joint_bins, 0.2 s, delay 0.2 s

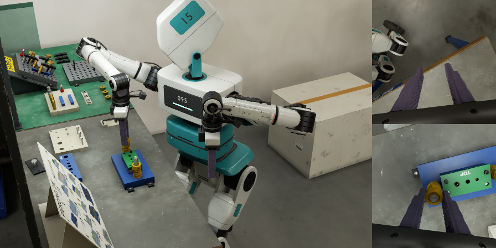R joints 130 42 -109 124 -61 82 -54, 335 -149 957, 0 0 -100, 78 63 0, 33. L joints 137 65 -109 117 118 -103 0, 350 299 1018, 0 0 -100, 78 62 0, 44. Torso joints 272. Base. Camera 1433 1108 1994, -66 -56 -51, -64 77 -2

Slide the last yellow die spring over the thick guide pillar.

126 128 127 129 125 126 129 45 128 128 128 128 128 128 128 88 128 128 128 128
